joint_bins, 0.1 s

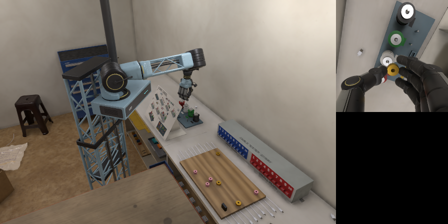R joints -38 85 62 83 -80 63 -127, 271 721 176, -2 -1 -100, -43 -90 2, 25, tips 0 -23 175, 30 19 177, 0 25 178, -30 20 177. Torso joints 798. Base. Camera 759 -1016 1156, -30 79 -53, 94 34 -2

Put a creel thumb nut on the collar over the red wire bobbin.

119 129 129 117 132 130 125 17 128 128 128 128 128 128 128 128 128 128 128 128 123 128 128 128
